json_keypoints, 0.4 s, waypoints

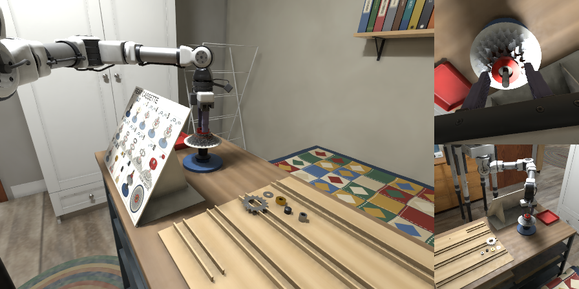R 746 61 148, 0 -1 -100, -35 -94 1, 55. Base. Camera 345 -548 377, 56 74 -38, 80 -60 3
{"arm": {"points": [746.2, 62.5, 268.4, 758.8, 96.3, 148.0, 732.5, 26.3, 148.8]}, "base": [0.0, 0.0, 0.000]}

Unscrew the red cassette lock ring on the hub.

{"arm": {"points": [746.1, 62.4, 260.0, 751.9, 77.5, 139.8, 739.7, 45.0, 140.1]}, "base": [-0.1, 0.1, 0.000]}
